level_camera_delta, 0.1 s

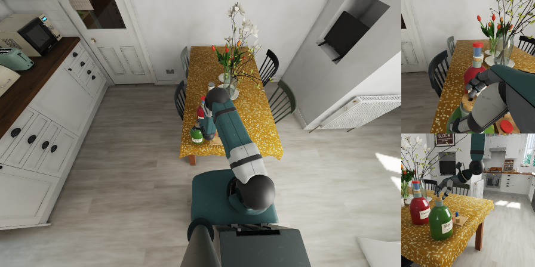R -38 886 588, -60 75 27, 39 -3 92, 61, tips 15 7 125, 21 88 126, 5 78 125. Camera 1149, 0 87 50, 100 0 0

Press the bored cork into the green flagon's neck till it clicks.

R499489502498501501518t500497500i500502500m491528500
